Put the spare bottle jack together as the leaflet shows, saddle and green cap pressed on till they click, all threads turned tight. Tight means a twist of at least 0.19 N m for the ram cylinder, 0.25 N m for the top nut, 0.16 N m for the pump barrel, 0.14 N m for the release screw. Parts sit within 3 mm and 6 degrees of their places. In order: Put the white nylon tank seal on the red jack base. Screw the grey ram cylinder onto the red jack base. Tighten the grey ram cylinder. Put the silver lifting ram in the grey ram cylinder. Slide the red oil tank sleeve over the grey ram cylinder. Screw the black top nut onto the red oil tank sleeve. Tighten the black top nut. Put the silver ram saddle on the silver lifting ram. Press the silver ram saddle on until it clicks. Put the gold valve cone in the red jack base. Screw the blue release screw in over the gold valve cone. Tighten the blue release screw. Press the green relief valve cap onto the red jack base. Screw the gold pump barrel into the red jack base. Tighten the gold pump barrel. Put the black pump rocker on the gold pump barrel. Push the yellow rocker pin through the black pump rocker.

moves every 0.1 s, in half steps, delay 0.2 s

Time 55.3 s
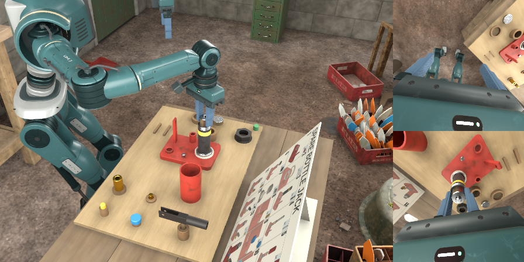C538 R505675478501600501435500576029e437625446 L474641567500600499517499401110e439588634

R499500502500500500521
hold
hold
hold
hold
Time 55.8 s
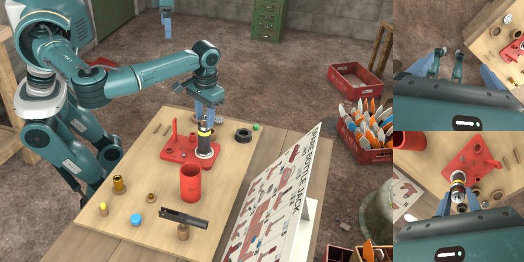C538 R505674478501600501435500576040e437625446 L474641567500600499517499401110e439587634

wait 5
R501500498
hold
hold
hold
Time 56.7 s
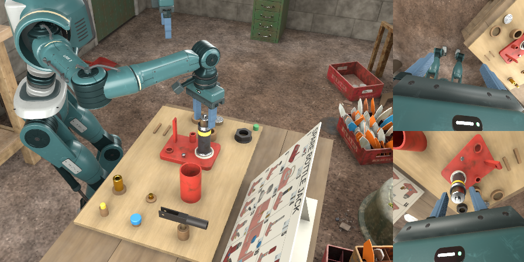C538 R505675478501600501435500576050e437625446 L474641567500600499517499401110e439588634

R500490500
R500478500
R500464500
R498458495500496500535
R494462472500478500500
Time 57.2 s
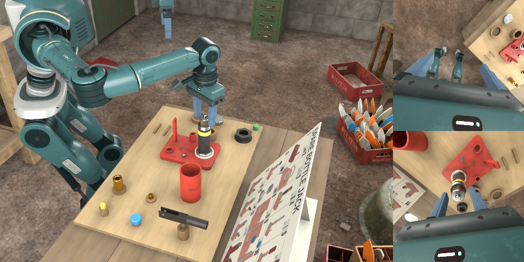C538 R505672477501600501435500576050e437624446 L474641567500600499517499401110e439588634

R487474444500458500500
R480496417500440500500
R477516403500432500500
R475528396499428502500
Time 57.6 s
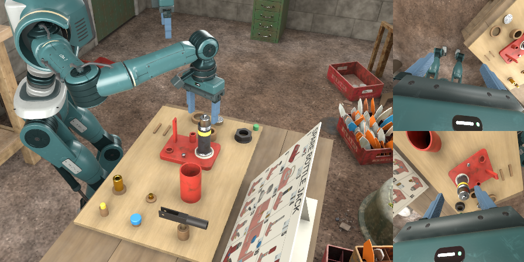C538 R503665469502600501420500560077e434623445 L474641567500600499517499401110e439588634

R475534396499428502500
R477536403500430500500
R480538413500434500500
R485532439500450500500
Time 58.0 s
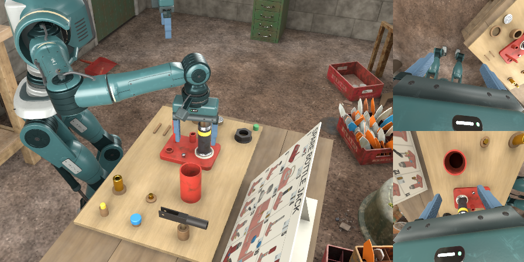C538 R498671447501600501401501511085e425625439 L474641567500600499517499401110e439588634

R492524465498470499500
R498514484498484499500
hold
hold
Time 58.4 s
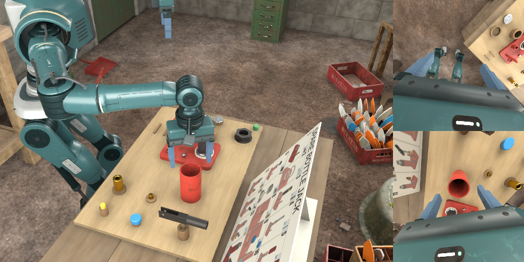C538 R495677435502600501402502479085e420626437 L474641567500600499517499401110e439588634

hold
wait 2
R499510502
R499520502500502500500
R499530502
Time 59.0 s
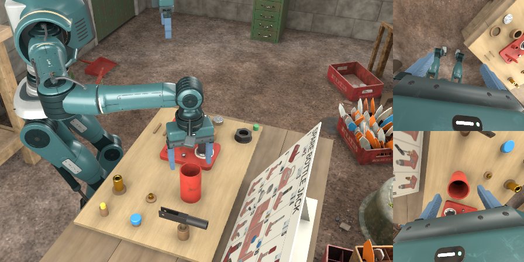C538 R495677435502600501402502478085e420626437 L474641567500600499517499401110e439588634

R500538500
R500540500
R500536500
R500528500
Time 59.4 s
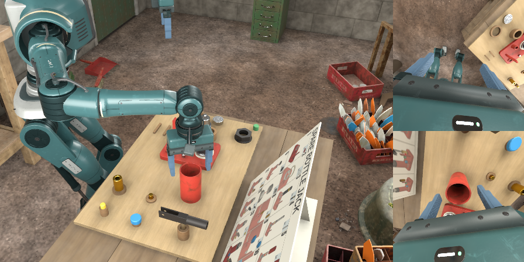C538 R495684435502600500402502479085e420627437 L474641567500600499517499401110e439588634

R500518500
R500508500
hold
hold
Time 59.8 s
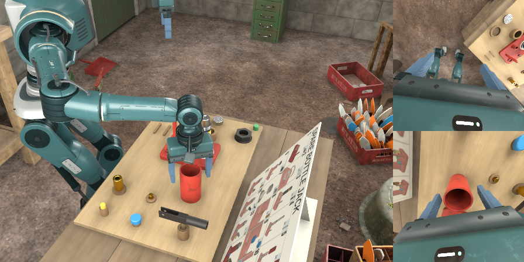C538 R495690435502600500402502479085e420628437 L474641567500600499517499401110e439588634

R500500500500500500460
R500500500500500500460
R500500500500500500464
hold
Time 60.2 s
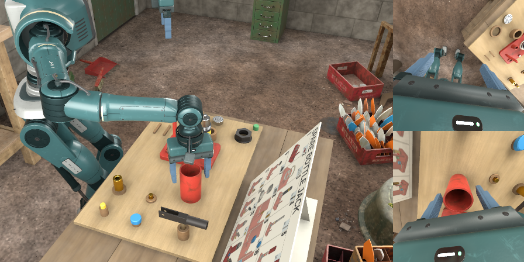C538 R495690435502600500402502479074e420628437 L474641567500600499517499401110e439588634

hold
hold
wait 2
R500488500
R499474502500498500500
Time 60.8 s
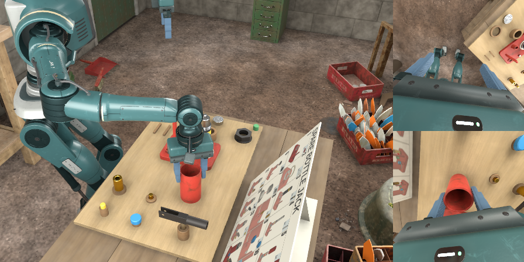C538 R495690435502600500402502479058e420628437 L474641567500600499517499401110e439588634

R502448505500486500500
R504428512500474500500
R506414528501464498500e507480503 Le501500498
R510410542500458500500
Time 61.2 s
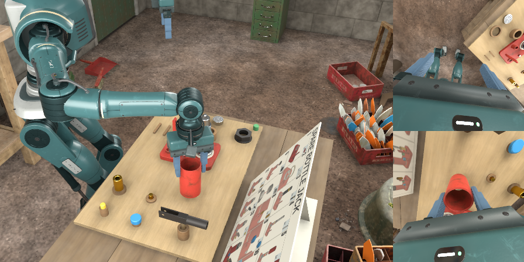C538 R495683436501600500404501472058e420627437 L474641567500600499517499401110e439588634

R514412554500456500500
R515420561500456500500
R517424567500456500500
R518428571500458500500
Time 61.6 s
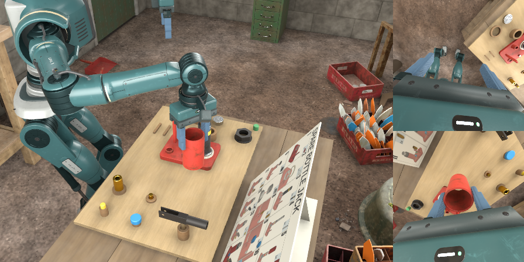C538 R498665446501600501417502444058e423623438 L474641567500600499517499401110e439588634

R518434575500456500500
R519440580500456500500
R520460587500456500500
R519490584500456500500
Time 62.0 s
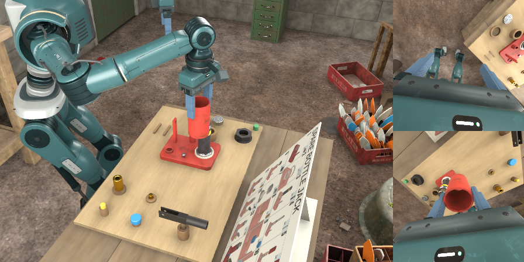C538 R501652459501600501437502423058e431620443 L474641567500600499517499401110e439588634

R515536561502458501500
R507574533502464501500e499518497
R502596511500476500500e489524489
R499598502e487528489
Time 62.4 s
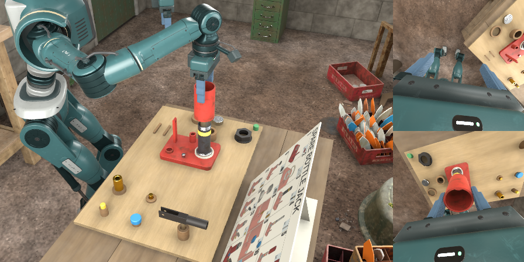C538 R505653477501600502468502405058e439618448 L474641567500600499517499401110e438588634

R498594499e490526492
R501582498e493518495
R501560498
R498536499
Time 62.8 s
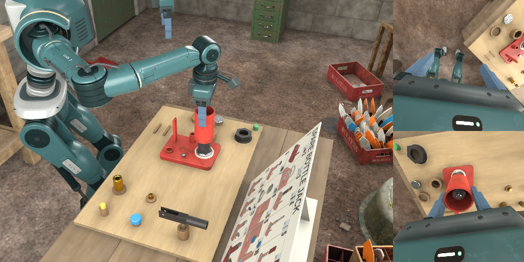C538 R505674478501600502475502403058e437624447 L474641567500600499517499401110e439588634

R497514501
hold
R500496500
hold
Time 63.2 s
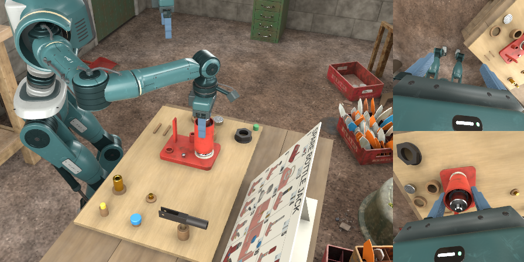C538 R505681477501600501475502403058e437626446 L474641567500600499517499401110e438588634

hold
hold
hold
R500494500
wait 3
R499502502
R500506500
R500510500
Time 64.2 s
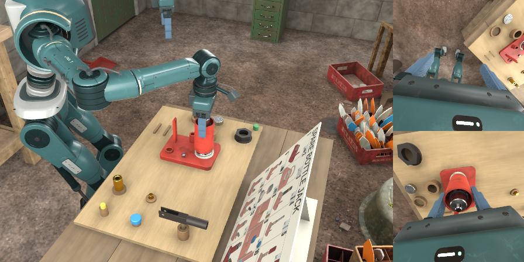C538 R505681477501600502475502403058e437626446 L474641567500600499517499401110e438588634

R500512500
R500510500
R500506500
hold
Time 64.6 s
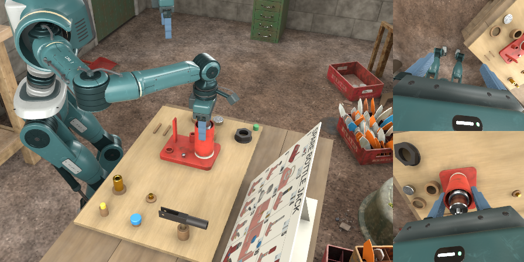C538 R505684477501600502475502403058e437627446 L474641567500600499517499401110e438588634

hold
hold
R500500500501500498522
hold
hold
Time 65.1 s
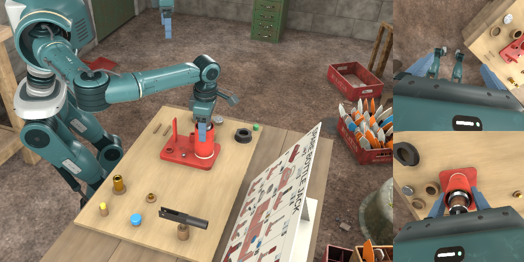C538 R505685477501600501475502403058e437627446 L474641567500600499517499401110e438588634

hold
hold
hold
hold
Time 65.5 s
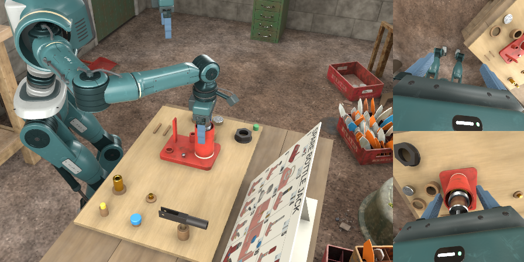C538 R506685477502600502475502403080e437627446 L474641567500600499517499401110e438588634

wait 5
R500488500
R500472500
R500452500
R500438500499504502500
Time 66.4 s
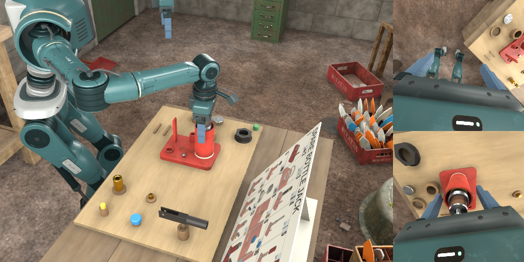C538 R505683477502600502475502403080e437627446 L474641567500600499517499401110e438588634

R508430507500522500500
R520432516500544500500
R544448532501560503500
R568468547502568501500
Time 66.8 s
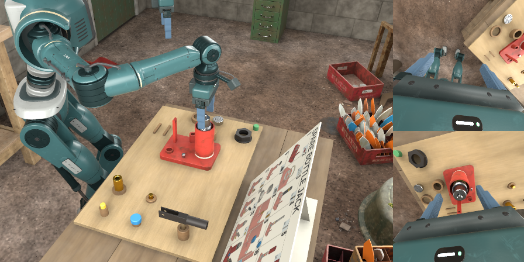C538 R507670478502600502464502407080e438624447 L474641567500600499517499401110e438588634

R581496557500572500500
R582518559498572499500
R577542555498574499500
R571560549499574497500
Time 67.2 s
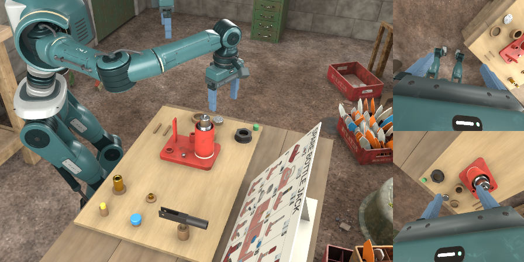C538 R521665488501600503423502437080e450621459 L474641567501600499517499401110e438588634

R558580539501572498500
R542590529501572498500
R530598518498570499500
R518592509498564499500
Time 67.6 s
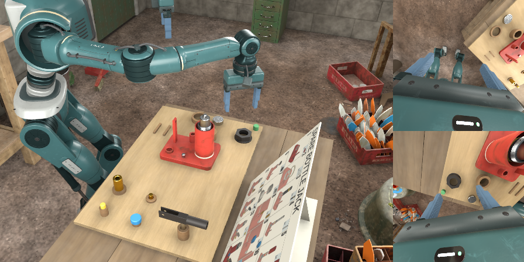C538 R535679498500600503401501487080e462625477 L474641567501600499517499401110e438588634

R509572505501548498500
R504546501501530498500
R501520498501514498500
R500506500
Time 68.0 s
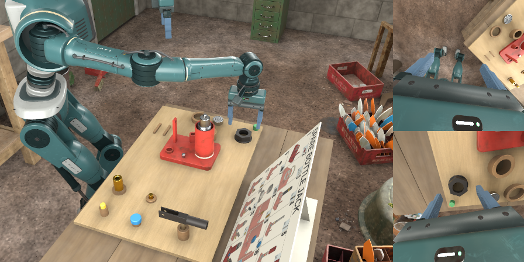C538 R538696500500600502404500529080e465633486 L474641567500600499517499401110e438588634

hold
hold
hold
R500508500
R500514500497498501500
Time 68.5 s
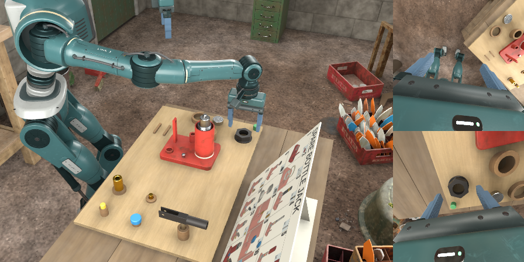C538 R538698500501600502405500532080e465634486 L474641567500600499517499401110e438588634

R500522500
R500524500
R500528500
R500526500
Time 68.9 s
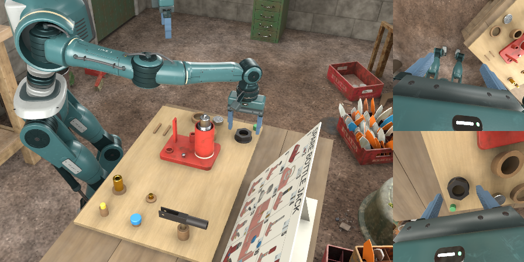C538 R538701500500600501405500531080e465636487 L474641567500600499517499401110e438588634

R500520500
R500512500
hold
hold
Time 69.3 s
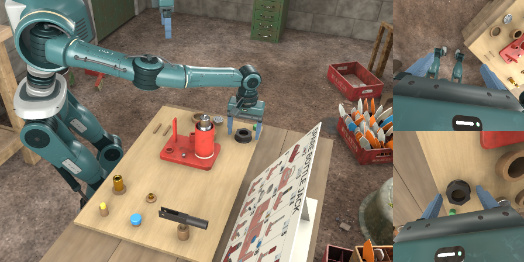C538 R538706500500600501405500532080e465638489 L474641567500600499517499401110e438588634

R500500500500500500460
R500500500500500500460
R500500500500500500460
R500500500500500500468
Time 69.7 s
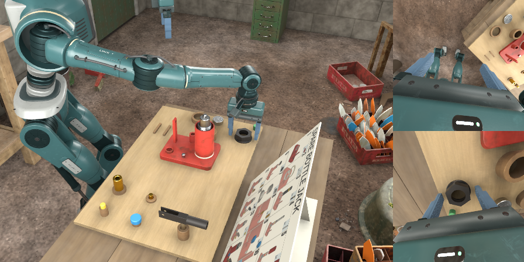C538 R538706500501600501405500531070e465639489 L474641567500600499517499401110e438588634

hold
hold
hold
hold
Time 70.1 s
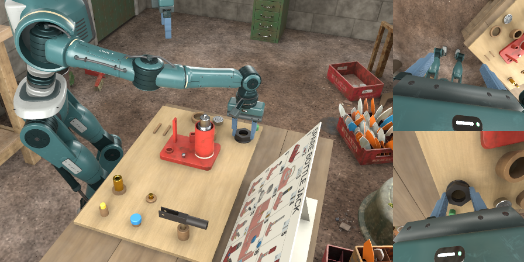C538 R538706500501600501405500531049e465639489 L474641567500600499517499401110e438588634

R500488500
R500474500500496500500
R498450499501478498500
R493428495502456501500
R483410487502440501500
R473404481500432500500
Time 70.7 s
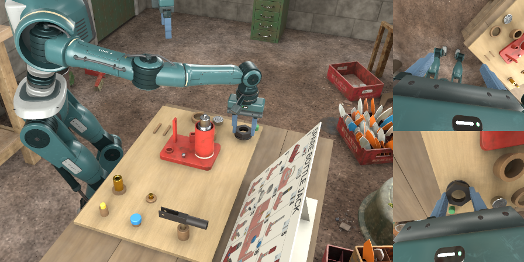C538 R538701500501600501403501525049e465636486 L474641567500600499517499401110e438588634

R459408472500428500500
R451414466499426502500e464458431 Le501500498
R442422461499426502500
R435430456501428503500
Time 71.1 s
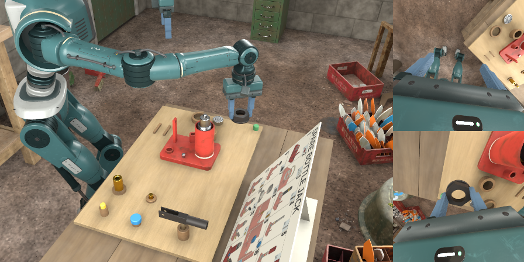C538 R533681496501600502403502476049e460627474 L474641567500600499517499401110e438588634

R429438450501426503500
R426448448500428500500
R427470451500432500500
R432494453499436502500
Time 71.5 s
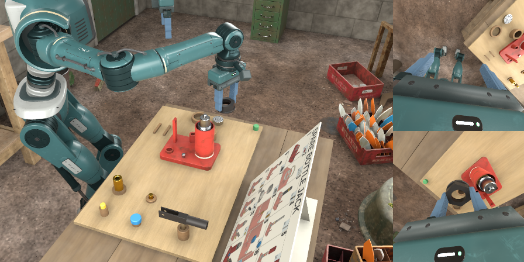C538 R519666487501600502431502428049e450621459 L474641567500600499517499401110e439588634

R456514468501450503500
R482524487501468503500
R496518499499486502500
hold
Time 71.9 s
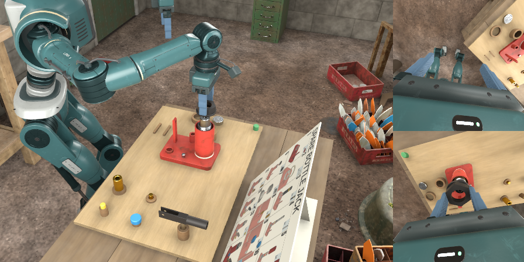C538 R506663478502600502470502405049e438622447 L474641567500600499517499401110e439588634

hold
hold
hold
R500504500
R500508500501502498500
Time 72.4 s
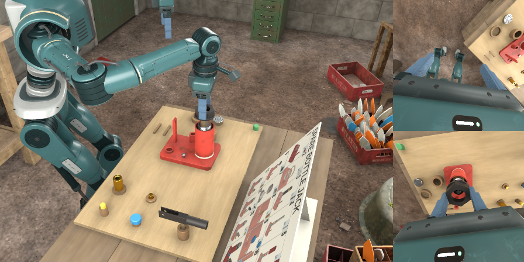C538 R505666478501600502476502403049e438623447 L474641567500600499517499401110e438588634

R501514498
R501514498
R500512500
R500506500
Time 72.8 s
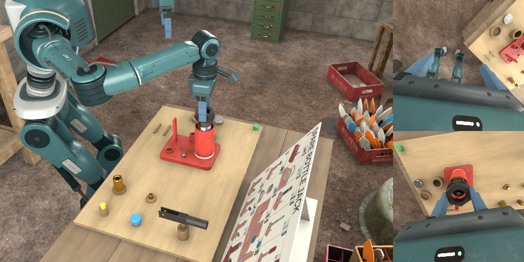C538 R505668477501600502475502403049e437623447 L474641567500600499517499401110e438588634

R500502500
hold
hold
R500504500
R500510500
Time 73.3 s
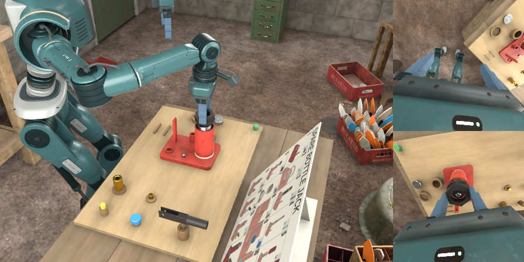C538 R505670477501600502475502403049e437624446 L474641567500600499517499401110e438588634

R498518499
R497522501
R499520502
R500512500
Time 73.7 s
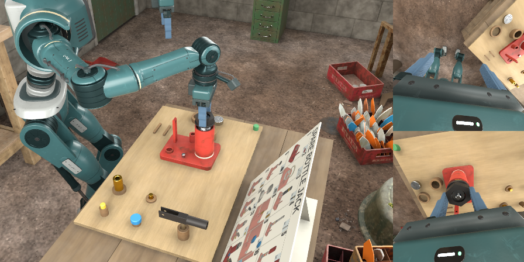C538 R505673477501600502475502403049e437625446 L474641567500600499517499401110e438588634

hold
hold
R500504500500534500500
R500504500500572500500
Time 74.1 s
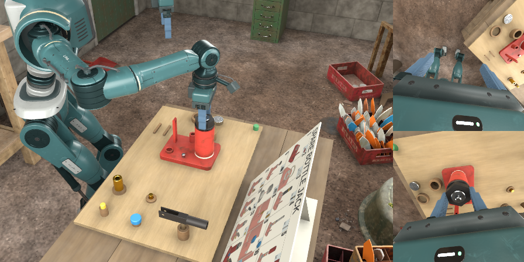C538 R505674477502600502475502403049e437625446 L474641567501600499517499401110e439588634

R500504500500598500500e499496502
R500504500500610500500
R500504500502616501500
R500504500502616501500
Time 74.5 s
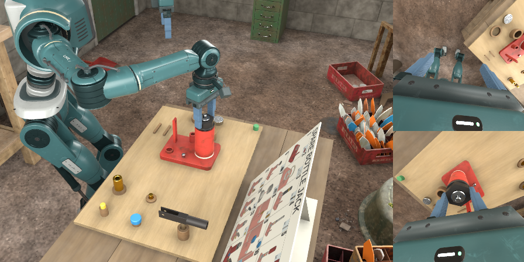C538 R505674477501600501435502424049e437625446 L474641567501600499517499401110e439588634

R500504500500616500500
R500504500500618500500e498496499 Le500502500
R500502500501616498500
R500502500501616498500
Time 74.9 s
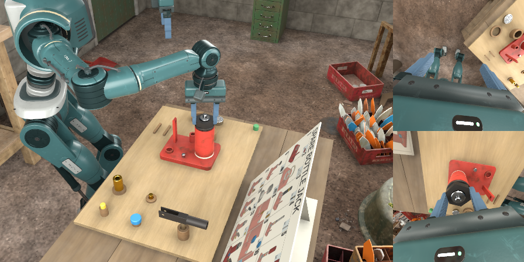C538 R505674477501600501400501510049e437625446 L474641567500600499517499401110e439588634

R500502500501614498500
R500502500501614498500
R500502500501614498500
R500502500501616498500e496498499
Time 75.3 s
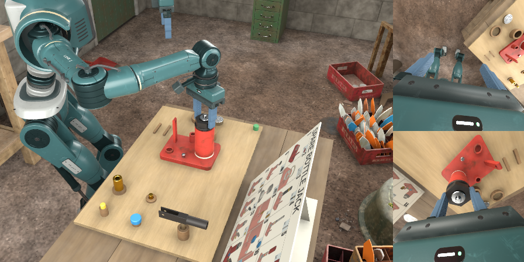C538 R505674477501600501443499582049e437625446 L474641567500600499517499401110e439588634

R500502500501616498500
R500502500501616498500
R500502500501616498500
R500502500501616498500e496498499
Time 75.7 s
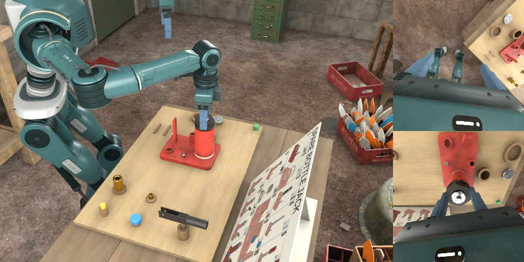C538 R505674477501600502525498597049e437625446 L474641567500600499517499401110e439588634

R500502500499616497500
R500502500499614497500
R500502500500614500500
R500502500500616500500
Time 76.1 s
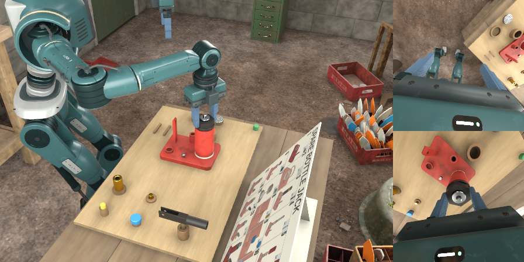C538 R505674477501600502590498543049e437625446 L474641567500600499517499401110e439588634

R500500500498616499500e498494499 Le501500498
R500500500498612499500
R500500500498590499500
R500500500500564500500
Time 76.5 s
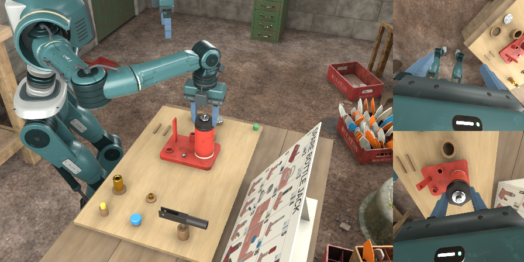C538 R505675477501600502595500470049e437625446 L474641567500600499517499401110e439588634

R500500500500534500500
R500500500498512499500
hold
hold
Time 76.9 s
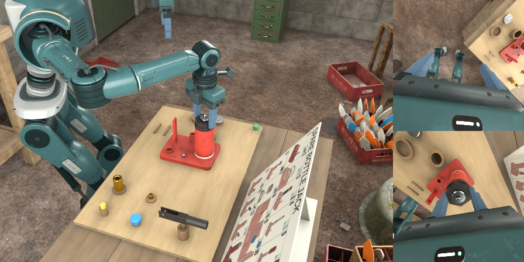C538 R505675477501600502569501427049e437625446 L474641567500600499517499401110e439588634

R500502500500500500517
hold
hold
hold
